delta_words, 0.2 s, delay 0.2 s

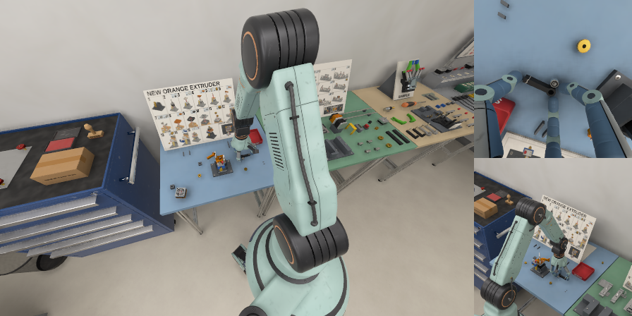R 19 661 483, 0 100 1, -96 0 -26, 47, tips 0 -61 146, 16 9 149, -13 8 148. Base. Camera 678, 0 82 58, 100 0 0

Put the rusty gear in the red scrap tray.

R up 9t500500500i499499498m498501498 B500500500
